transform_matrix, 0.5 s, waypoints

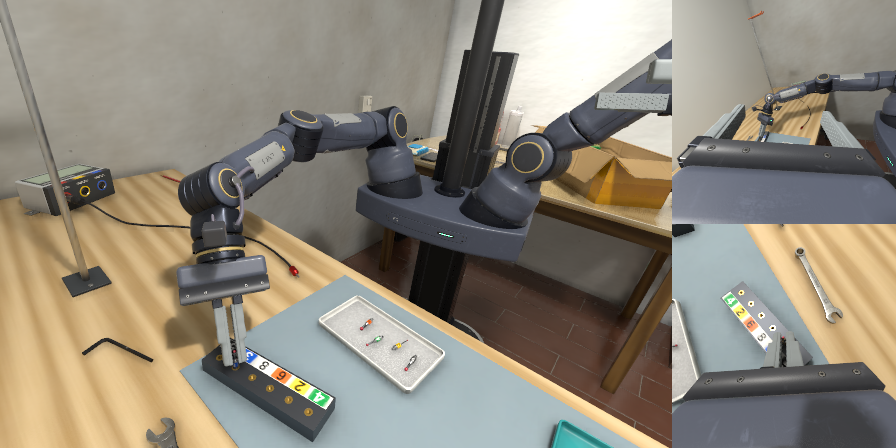R 778 -45 44, 36 53 -77, 82 -57 0, 6. L 457 280 388, 27 -96 -7, -92 -23 -32, 110. Camera 994 225 405, -77 -46 -45, -54 84 7
right matrix: 0.434 0.824 0.364 0.778 0.632 -0.566 0.529 -0.045 0.642 0.000 -0.767 0.044; gripper: 0.006
left matrix: -0.290 -0.919 0.268 0.457 -0.149 -0.234 -0.961 0.280 0.945 -0.319 -0.069 0.388; gripper: 0.110

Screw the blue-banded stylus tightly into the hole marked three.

right matrix: 0.720 0.349 0.600 0.776 0.267 -0.937 0.225 -0.042 0.641 -0.002 -0.768 0.044
left matrix: -0.291 -0.918 0.268 0.456 -0.150 -0.233 -0.961 0.280 0.945 -0.320 -0.070 0.389
